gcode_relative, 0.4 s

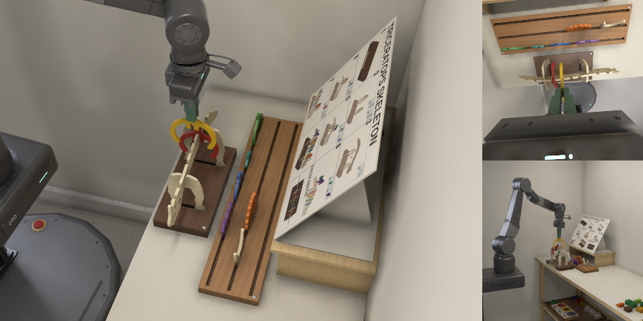R 525 158 242, -2 0 -100, 7 -100 0, 5. Camera 880 -601 1072, -20 62 -76, 95 32 0

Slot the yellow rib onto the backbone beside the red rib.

G91 G1 X0.4 Y-0.1 Z-27.6 A0.0 B0.0 C0.0 S0.0
